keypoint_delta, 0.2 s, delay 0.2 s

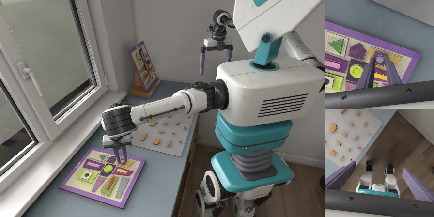R 259 439 935, 0 100 0, 98 0 20, 128. L -242 788 643, 0 100 0, 99 0 17, 25. Base. Camera 1590, -2 59 81, 100 4 0

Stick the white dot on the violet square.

L501498501475500496524500505 B500500500
